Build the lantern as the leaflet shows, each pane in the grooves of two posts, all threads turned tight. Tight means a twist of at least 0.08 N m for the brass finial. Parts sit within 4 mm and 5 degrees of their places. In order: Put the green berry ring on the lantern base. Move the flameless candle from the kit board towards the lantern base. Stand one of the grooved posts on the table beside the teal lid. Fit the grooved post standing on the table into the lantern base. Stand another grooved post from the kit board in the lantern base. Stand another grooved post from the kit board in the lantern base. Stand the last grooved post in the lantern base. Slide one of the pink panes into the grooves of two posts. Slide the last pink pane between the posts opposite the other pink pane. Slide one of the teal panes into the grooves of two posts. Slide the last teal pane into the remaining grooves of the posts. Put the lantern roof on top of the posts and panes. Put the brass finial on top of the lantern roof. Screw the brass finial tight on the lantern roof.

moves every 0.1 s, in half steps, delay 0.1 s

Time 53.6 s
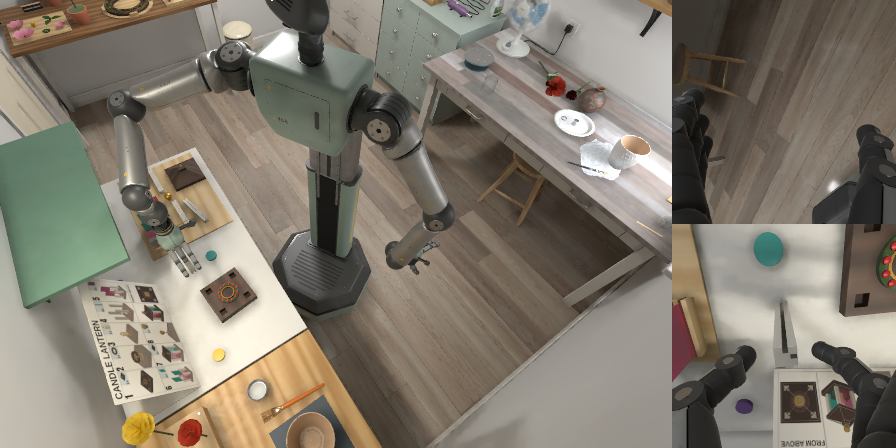C558 R366786400500600496564497423049t500466645i523602629m500532646r477603629e346684467 L600851433568569525460563434126t500576645i523426647m500426647r477426647e582732409

R517460538
R527474568497498501500
R534490591497496501500
R540508611497496501500
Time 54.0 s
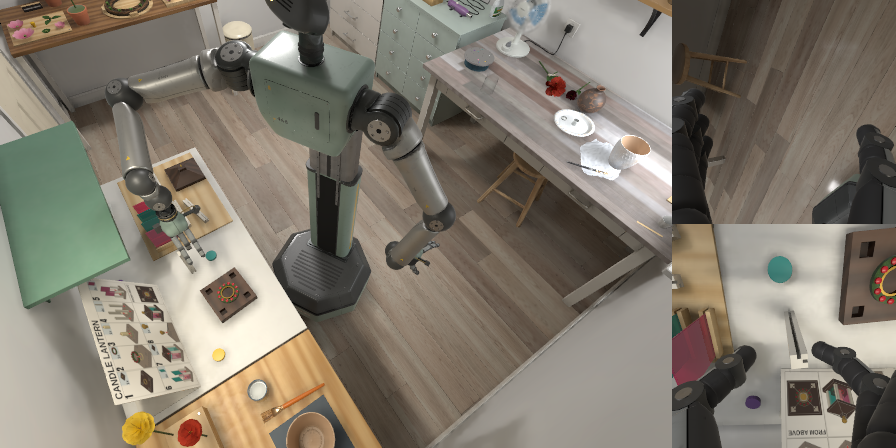C558 R371780413500600495565496424049t500466645i523602629m500532646r477602629e343682479 L600851432568569525460563434126t500576645i523426647m500426647r477426647e582732409

R540522618496496502500
R539532620495494504500e496498587
R536540621495494504500e501496587
R535548620498494503500
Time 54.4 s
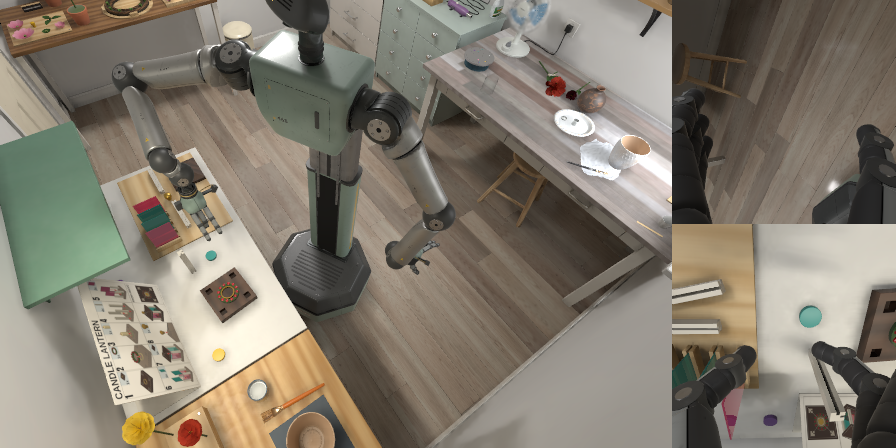C558 R380787438498600491568495427049t500466645i523602629m500532646r477602629e342681498 L600851433568569525460563434126t500576645i523426647m500426647r477426647e582731409

R533554619500494504500
R530556617502492504500
R527558613506492501500
R527562613507494500500
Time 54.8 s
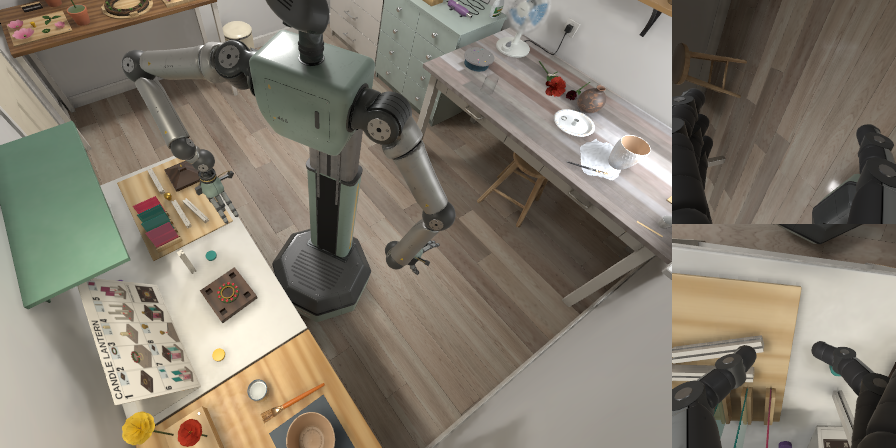C558 R386800464495600494572499431049t500466645i523602629m500532646r477602629e345683512 L600851433568569525460563434126t500576645i523426647m500426647r477426647e582731409

R527564610507494500500
R527564610510492499500
R528564608512492496500e506520506
R528566608512494491500e505524499 L502500501
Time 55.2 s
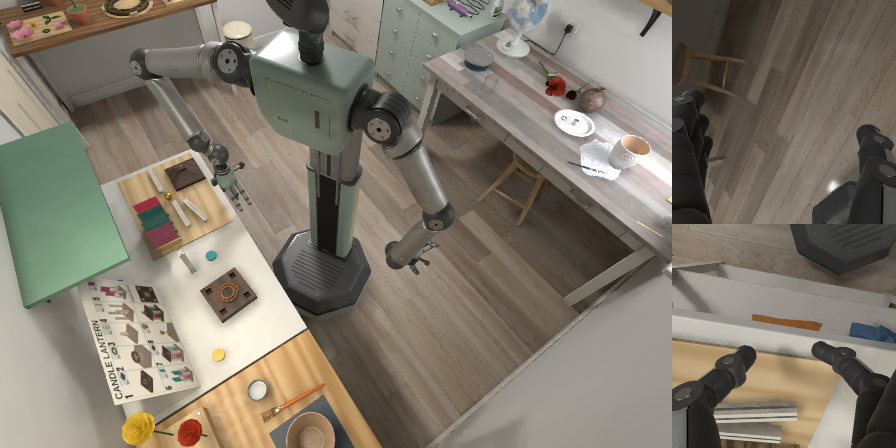C558 R392814488497600502576504435049t500466645i523602629m500532646r477602629e347686516 L600851433568569525460563434126t500576645i523426647m500426647r477426647e582731409

R527566606510494487500e507528500
R529568607509494482500e511534505
R529568607505494480500e516538512
R530568608502496478500e518544509
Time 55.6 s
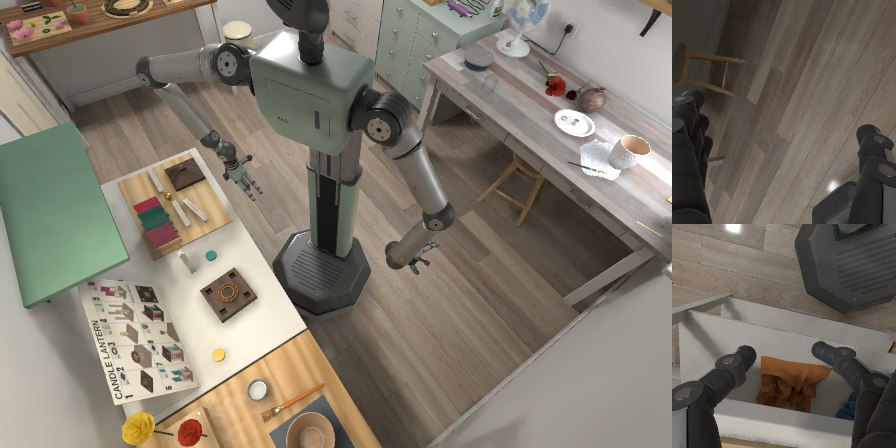C558 R398829511508599508579499439049t500466645i523602629m500532646r477602629e349694517 L600851432568569525460563434126t500576645i523426647m500426647r477426647e582732409

R532570609499496478500e524552510
R532568597495496481500e531558514
R532566590495498485500
R528560573496498491500
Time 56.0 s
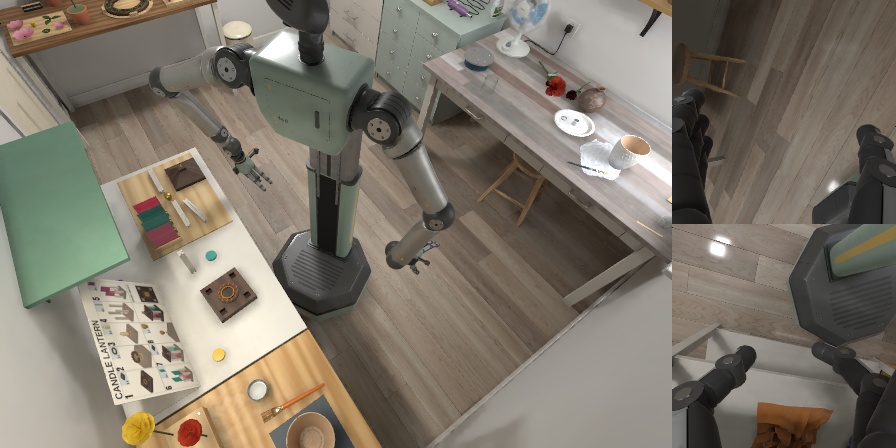C558 R406844533522597507580486441049t500466645i523602629m500532646r477602629e356706519 L600851433568569525460563434126t500576645i523426647m500426647r477426647e582732409

R523552554499498495500
R515538533
R508522514
R502510504500500500500
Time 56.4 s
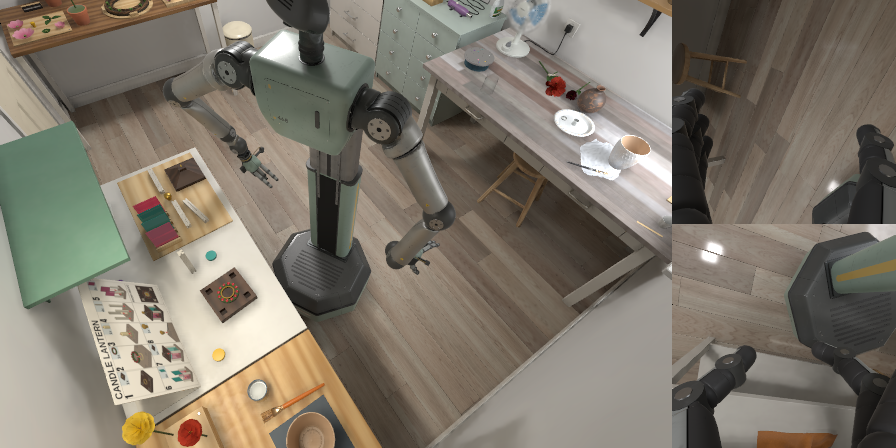C558 R409853541525597506580483442049t500466645i523602629m500532646r477602629e362715520 L601851433568569525460563434126t500576645i523426647m500426647r477426647e582732409

hold
R500500500
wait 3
R500500500
R498500499
hold
hold
